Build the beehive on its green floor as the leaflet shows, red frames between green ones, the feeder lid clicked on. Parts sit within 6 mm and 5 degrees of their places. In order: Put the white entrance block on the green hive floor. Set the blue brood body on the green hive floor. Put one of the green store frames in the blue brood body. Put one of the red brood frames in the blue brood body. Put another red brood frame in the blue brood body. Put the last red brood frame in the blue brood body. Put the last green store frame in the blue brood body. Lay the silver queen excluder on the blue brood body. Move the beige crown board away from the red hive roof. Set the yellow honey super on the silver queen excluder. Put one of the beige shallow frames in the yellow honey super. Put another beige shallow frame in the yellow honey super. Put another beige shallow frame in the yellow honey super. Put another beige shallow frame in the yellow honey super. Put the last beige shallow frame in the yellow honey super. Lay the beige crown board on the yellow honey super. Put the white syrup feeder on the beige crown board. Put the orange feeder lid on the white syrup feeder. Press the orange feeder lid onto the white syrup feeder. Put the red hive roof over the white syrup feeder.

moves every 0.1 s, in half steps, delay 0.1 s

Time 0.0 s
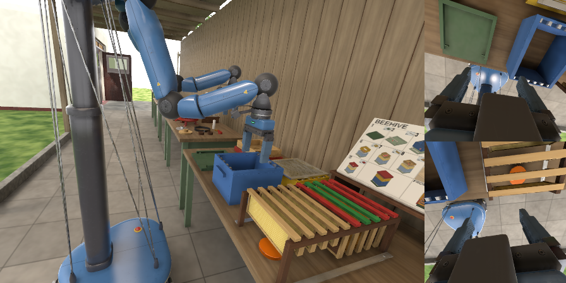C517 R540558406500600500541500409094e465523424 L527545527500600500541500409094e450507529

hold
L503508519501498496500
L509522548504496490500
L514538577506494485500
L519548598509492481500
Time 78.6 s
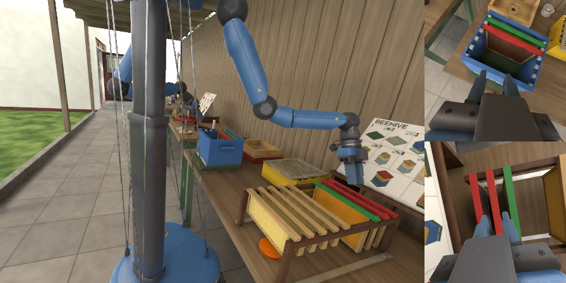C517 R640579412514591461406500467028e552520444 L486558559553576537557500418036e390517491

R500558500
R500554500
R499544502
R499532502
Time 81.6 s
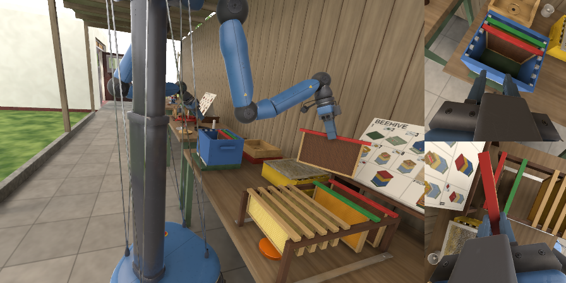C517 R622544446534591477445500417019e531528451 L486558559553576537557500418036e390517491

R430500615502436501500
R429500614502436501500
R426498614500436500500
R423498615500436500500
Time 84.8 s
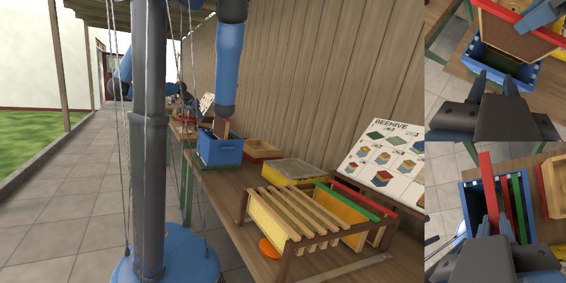C517 R519559569486591540594500533019e515528471 L486558558553576537557500418036e390517491

R497584501502500501500
R499568502
R500556500
R501546498
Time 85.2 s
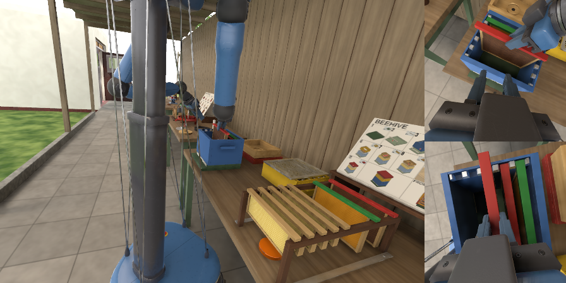C517 R519577570485590541594500533019e514529467 L486558558553576537557500418036e390517491

R501530496
R500518493
R501516496498500499500
R501516498497500498500
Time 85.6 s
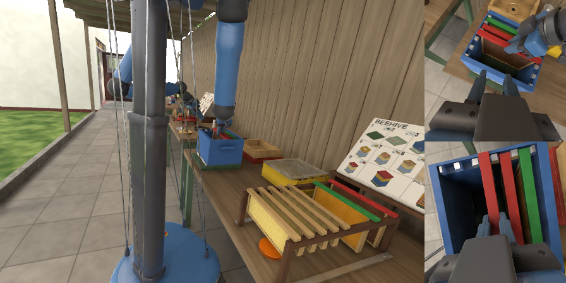C517 R519584569486590540595500533019e514529466 L486558558553576537557500418036e390517491

R500512500
R499508502
hold
hold
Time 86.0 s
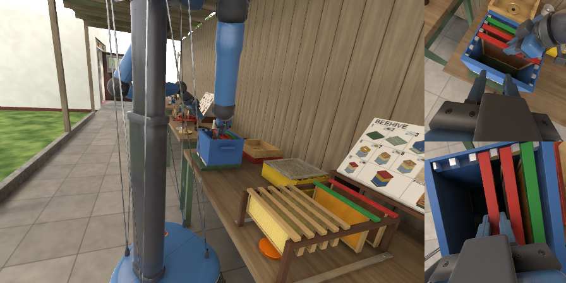C517 R519586569487591539595500533019e514528467 L486558558553576537557500418036e390517491

R500502500499500502510
R500502500499500502509
hold
hold
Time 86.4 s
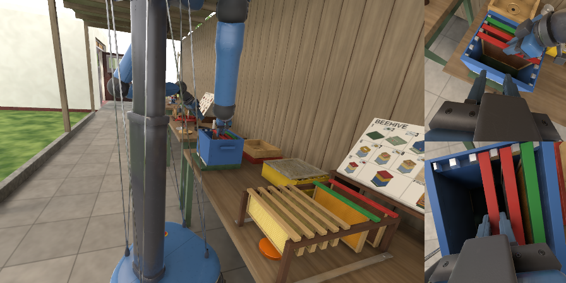C517 R519586569486591539595501533019e514528467 L486558558553576537557500418036e390517491

hold
hold
R500492500
R500462500
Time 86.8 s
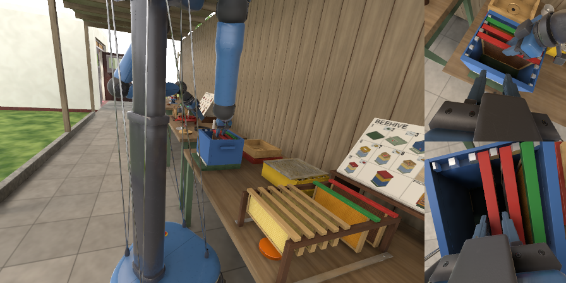C517 R519586569486591539594501533028e514528468 L486558558553576537557500418036e390517491

R503430495500504500500 L500498500
R523412482500516500500 L506498509
R545410463500530500500 L512498521500502500500
R567422442500546500500 L516498530500506500500
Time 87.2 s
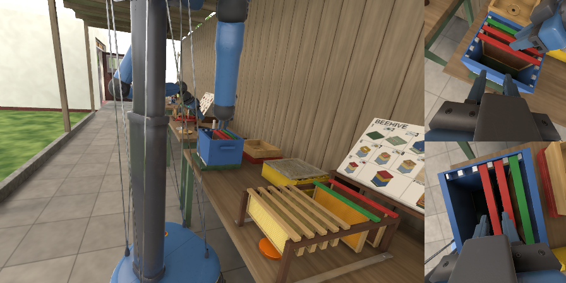C517 R523571566489591540597500525028e514529466 L487557560553576536557500418036e391517491

R586438425500558500500 L517498536500508500500
R592454416499564502500 L515498537502508501500
R595466412499566502500 L513498538502508501500
R595474408500566500500 L508498537500508500500
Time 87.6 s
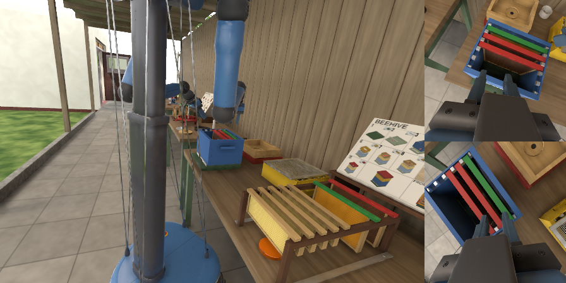C517 R541558550506591541598502481028e513530455 L491557568555576534552500414036e401522491

R595482405498566499500 L505498538500510500500
R596488403498566499500 L504498537500510500500
R595492401500566500500 L503498534500510500500
R595498398500564500500 L501498534500512500500
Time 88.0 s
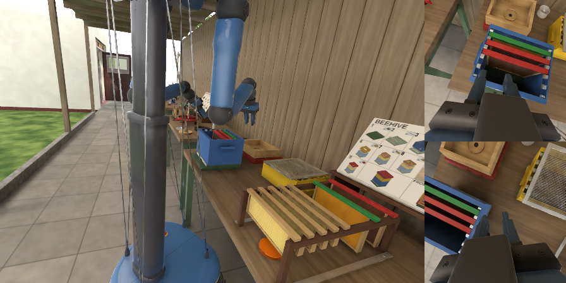C517 R562554529525591533577502437028e510530446 L492557576558576529545500411036e411525495

R596502396498564499500 L499500533500512500500
R593504397498564499500 L497500532500510500500
R592508396498562499500 L494500533500510500500
R590512394498562499500 L491498530500512500500
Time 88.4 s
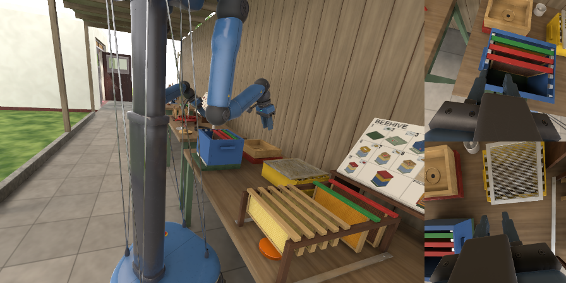C517 R582554506537591518539502408028e506530444 L491557583560576524537500407036e418528500

R587514395498562499500 L490498529500512500500
R586518394497560501500 L490500529500512500500
R586520394497558501500 L488500528500514500500
R584522393498558499500 L486500527501514503500
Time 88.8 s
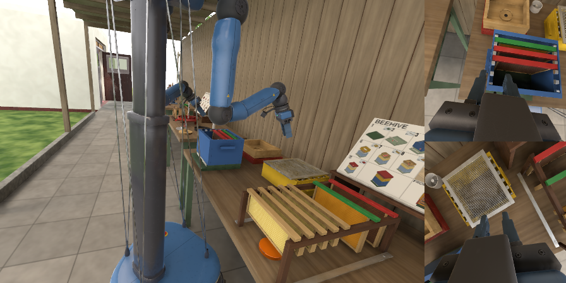C517 R601557483541591500495502400028e509530448 L489557590563576518528500404036e424529506

R582524392498558499500 L485500526501512503500
R581526393498556499500 L481500524500512500500
R580528395498554499500 L481500524500514500500
R578532394499554502500 L480500522500514500500
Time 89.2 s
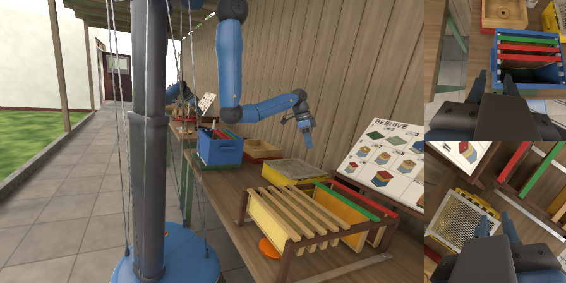C517 R621564457536591481449502414028e524529452 L485557596564576511516500401036e428530515

R577534393499554502500 L478500521500514500500
R574534396498552499500 L475502522501514503500
R574536396498550499500 L474502521501514503500
R571540398498550499500 L472500519500514500500
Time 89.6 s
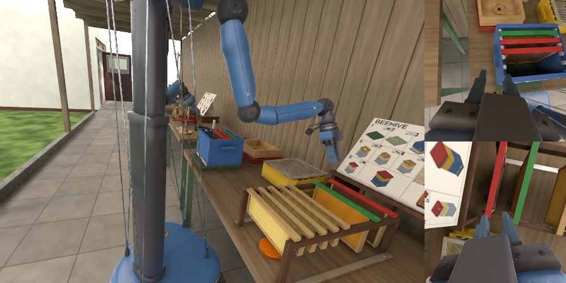C517 R638571434525592468420501440028e544524450 L479557601564577503505500400036e429530522

R566540402497546501500 L471500517500514500500
R553532420499536502500 L476500513500512500500
R537524443500526500500 L482500509499508502500
R519514469501514498500 L489500505
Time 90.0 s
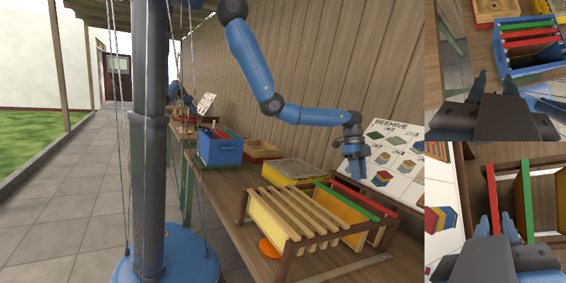C517 R649578418514591462407500463028e559517446 L475557604564577498497500400036e430530527

hold
hold
hold
R502526501500500500505
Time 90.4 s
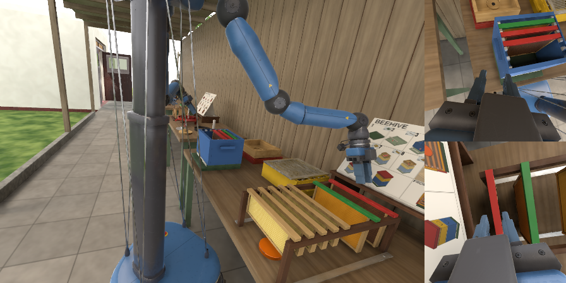C517 R650579416514592462406500467028e563514445 L474557604564577497496500400036e430530528

R502554501
R502560501
R500556500
R500542500498500499500
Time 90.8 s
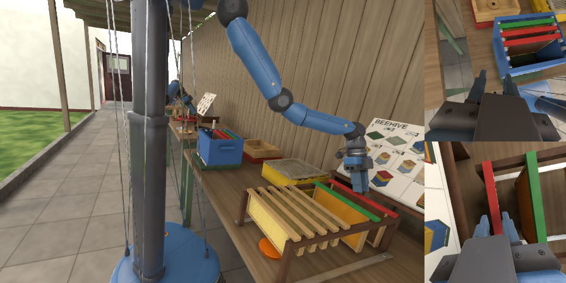C517 R651592416513592462406500467033e567511444 L474557604564577497496500400036e430530528

R500528500
R500514500
hold
hold
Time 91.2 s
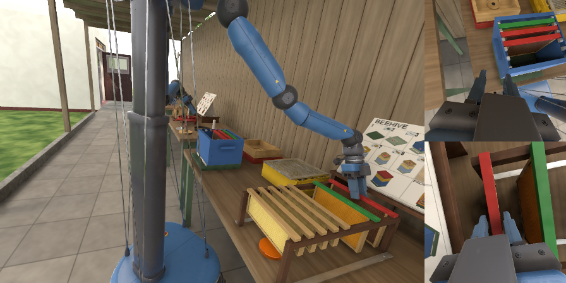C517 R651596416514591461406500467033e570509444 L474557604564577497496500400036e430530528

hold
R500500500500500500466
hold
hold
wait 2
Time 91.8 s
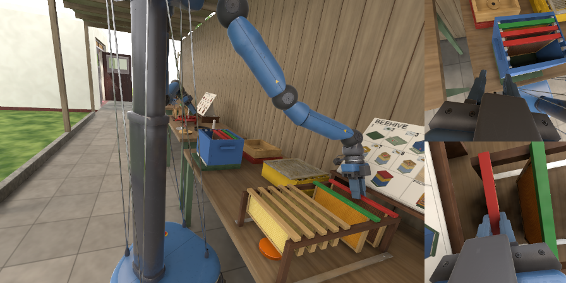C517 R651596416514591461406500467020e570509444 L474557604564577497496500400036e430530528

hold
R500490500
R500472500
R500444500
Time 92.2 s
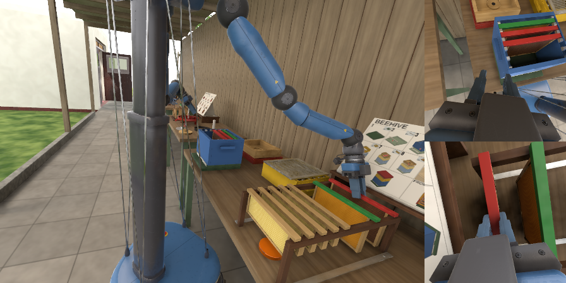C517 R651594416514591461406500467019e569509444 L474557604564577497496500400036e430530528

R500412500
R497392501
R498384499
R500382500
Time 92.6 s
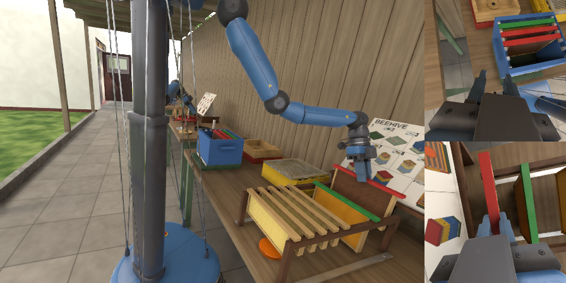C517 R650574416514591462406500467019e563514445 L474557604564577497496500400036e430530528

R502382501
R494398515499492502500
R480422540499478502500
R461446570500464500500
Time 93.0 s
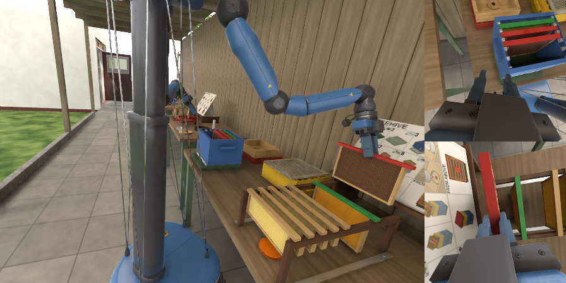C517 R648549420517591463409500459019e561515446 L474557604564577497496500400036e430530528

R447464594500452500500
R435478608500446500500
R428488611500444500500
R428494608500442500500
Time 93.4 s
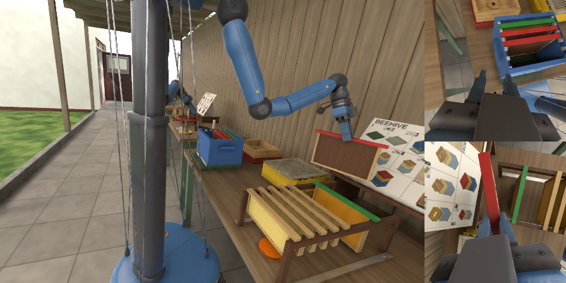C517 R637544440529591471428500431019e550522451 L474557604564577497496500400036e430530528

R426498607499440502500
R423500607501440503500
R423500607502442501500
R420500605500442500500
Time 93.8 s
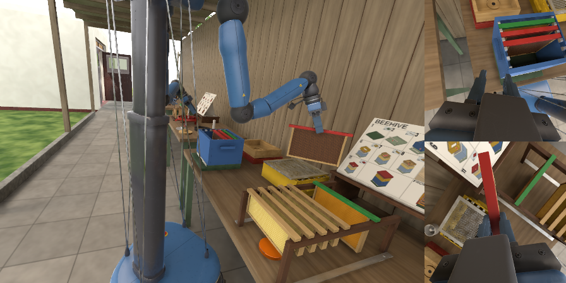C517 R618543466539591488470500405019e528529454 L474557604564577497496500400036e430530528

R417500606500440500500
R413500605502440501500
R411502604502440501500
R411502601502440501500
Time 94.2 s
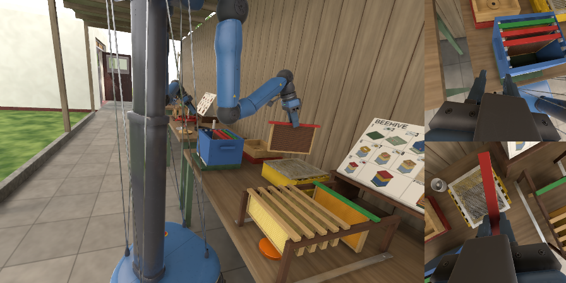C517 R599543489541591506515500401019e515530451 L474557604564577497496500400036e430530528

R411500601502440501500
R408500602500440500500
R405500599500440500500
R402500595502440501500
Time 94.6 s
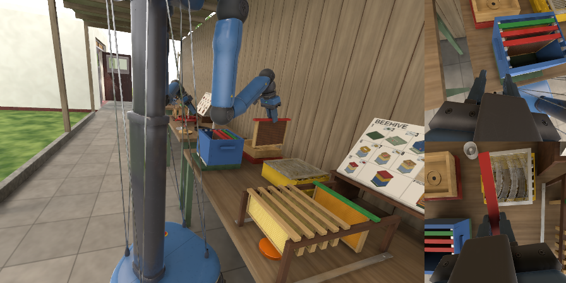C517 R581543508535591520552499414019e511530449 L474557604564577497496500400036e430530528

R401498597502440501500
R401498594502440501500
R397498592501440503500
R396496591501442503500
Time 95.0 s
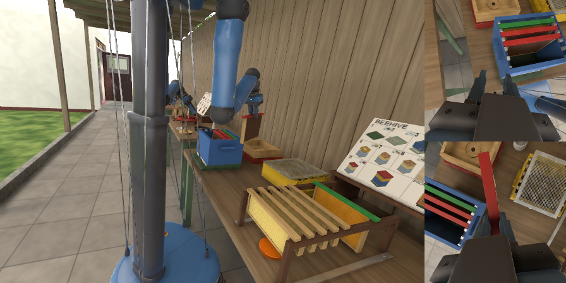C517 R559543528522591534584500446019e511530449 L474557604564577497496500400036e430530528

R395496588500442500500
R394494587500442500500
R392492586502442501500
R391492583502444501500
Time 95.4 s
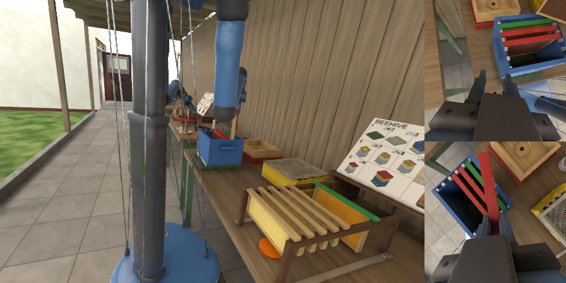C517 R533541550504591540600499492019e514530460 L474557604564577497496500400036e430530528

R390490577502444501500
R403490567502450501500
R423492551501462503500
R448494532499476502500
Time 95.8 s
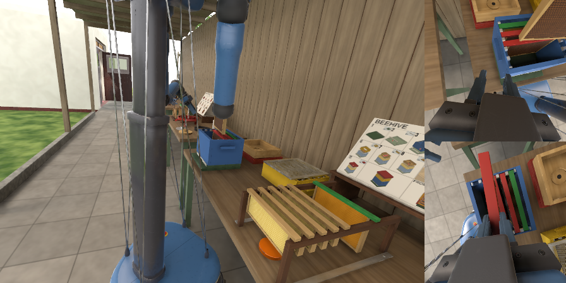C517 R514540563490591539597500526019e513528470 L474557604564577497496500400036e430530528

R478496514500490500500
R495498504
hold
hold
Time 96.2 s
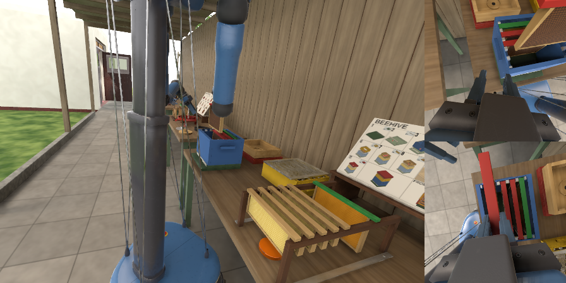C517 R509539566487591538595500533019e513527475 L474557604564577497496500400036e430530528

R502528501502500501500
R502560504
R502582504502502501500
R501596503
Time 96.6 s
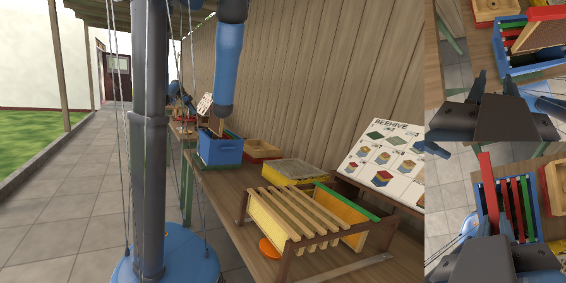C517 R510548566486591539595500533019e513528472 L474557604564577497496500400036e430530528

R500600500504500501500
R500598500
R500586500
R500570500
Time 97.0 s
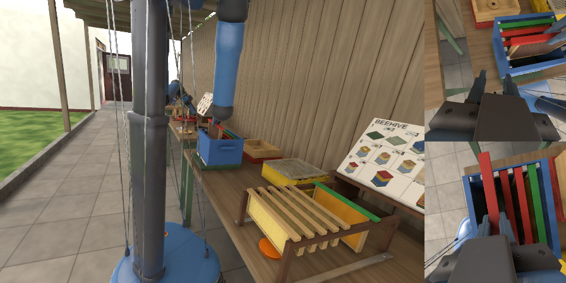C517 R510572567486590541595500532019e512529464 L474557604564577497496500400036e430530528

R498556499
R498544499
R501530496
R502518494
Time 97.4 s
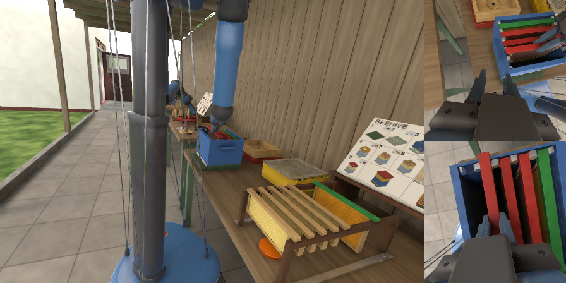C517 R510582567486590541595500532019e512529463 L474557604564577497496500400036e430530528

R501514496498500499500
R500516500496500499500
R501512503
R501508503
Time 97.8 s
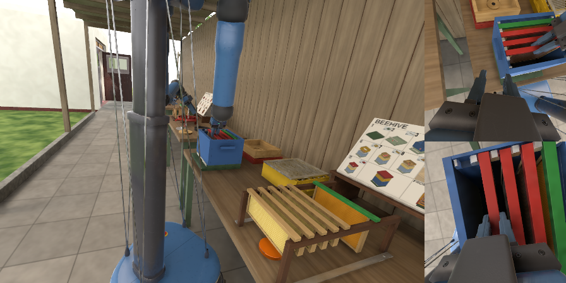C517 R510586566486591539595501532019e512529463 L474557604564577497496500400036e430530528

hold
hold
hold
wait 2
R500500500
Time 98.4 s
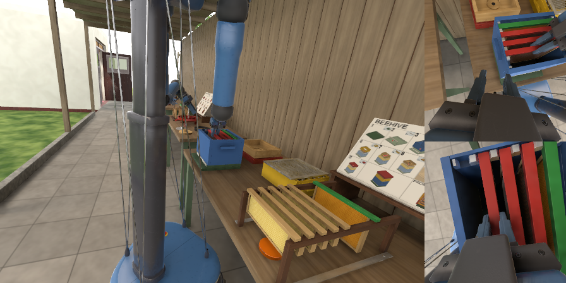C517 R510586566486591539595501532019e512529464 L474557604564577497496500400036e430530528

hold
hold
hold
R500498500
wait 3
R500500500500500500510
R500500500500500500509
hold
hold
R500496500
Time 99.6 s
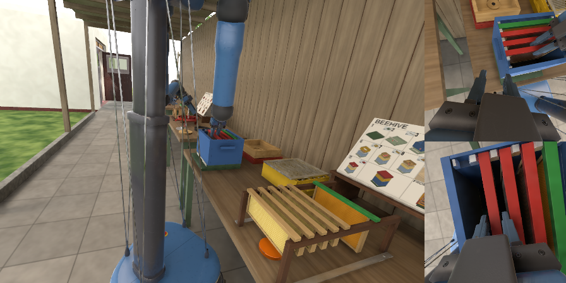C517 R510586566486591539595501532028e512529464 L474557604564577497496500400036e430530528

R500468500
R502436497500502500500
R519416479499512497500
R542412461498526496500
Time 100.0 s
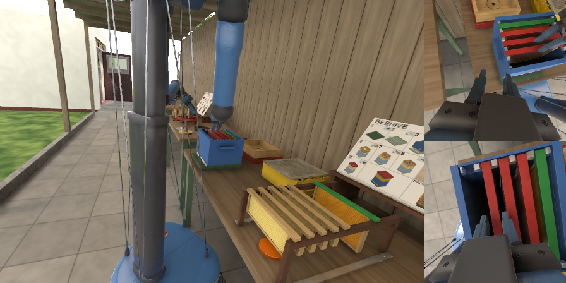C517 R512574565488591539596500529028e512529462 L474557604564577497496500400036e430530528

R563422441498540496500
R581436425498552496500
R591448414495558497500
R591458410495560497500
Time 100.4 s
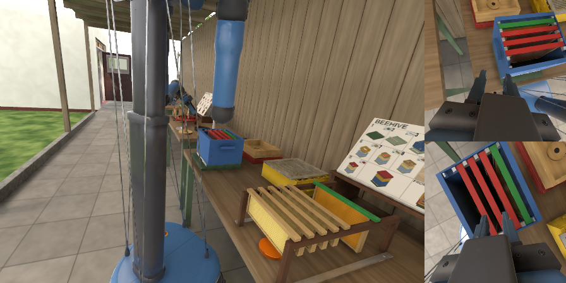C517 R526560552503592540600498498028e512530454 L474557604564577497496500400036e430530528

R592466406495562497500
R594472402495562497500
R593478401495562497500
R592482398494564498500
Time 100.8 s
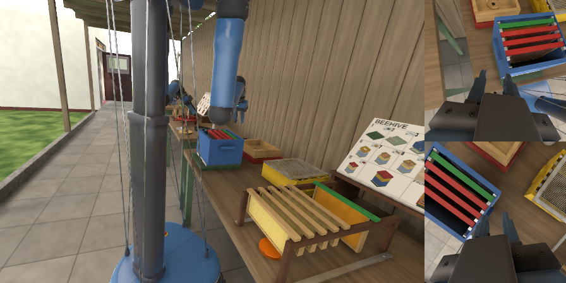C517 R548553528523593529586495449028e509530442 L474557604564577497496500400036e430530528

R592486398496564499500
R591490397496564499500
R588494393496564499500
R587498392496564499500
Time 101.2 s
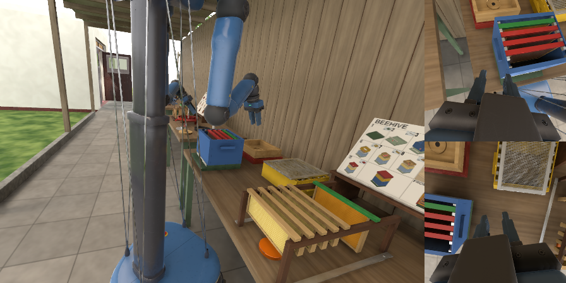C517 R568550505533594513552494415028e505530441 L474557604564577497496500400036e430530528

R585502391496562499500
R584504393496562499500
R582508392498562499500
R581512390498562499500
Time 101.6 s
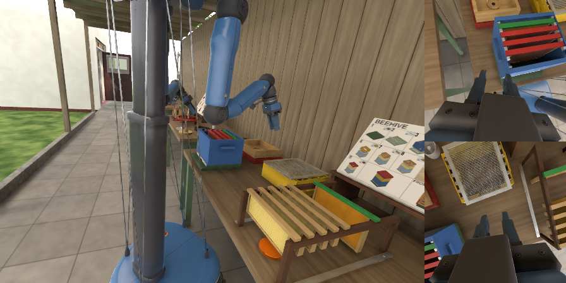C517 R586551482534594496508493401028e505530445 L474557604564577497496500400036e430530528

R579516389498562499500
R577520388498562499500
R575524389498562499500
R572528389499560497500
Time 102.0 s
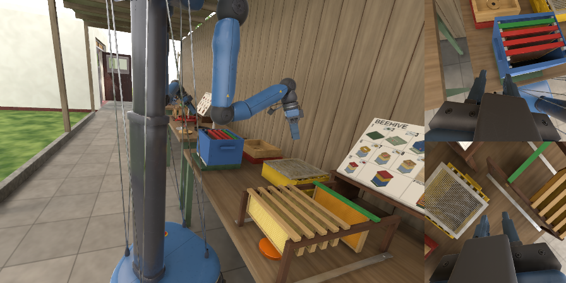C517 R601554461530594483468493405028e511530449 L474557604564577497496500400036e430530528

R569534390499558494500
R566538390499558494500
R562542392499556494500
R559548390499554494500
